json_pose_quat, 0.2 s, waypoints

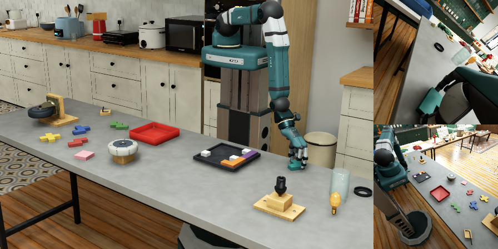R 275 502 868, -2 1 -100, 45 89 0, 37, tips 16 11 124, 15 81 126, 6 45 64. Base. Camera 1722 1195 1561, -71 -62 -33, -66 76 -1
{"arm": {"position": [0.275, 0.502, 0.868], "rotation": [0.012, -0.232, -0.973, -0.003], "gripper": 0.037, "thumb": [0.016, 0.011, 0.124], "index": [0.015, 0.081, 0.126], "middle": [0.006, 0.045, 0.064]}, "base": [0.000, 0.000, 0.000]}

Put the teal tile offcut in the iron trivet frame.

{"arm": {"position": [0.277, 0.503, 0.868], "rotation": [0.071, -0.315, -0.946, -0.026], "gripper": 0.021, "thumb": [0.016, 0.019, 0.124], "index": [0.015, 0.074, 0.125], "middle": [0.006, 0.045, 0.063]}, "base": [0.000, 0.000, -0.001]}
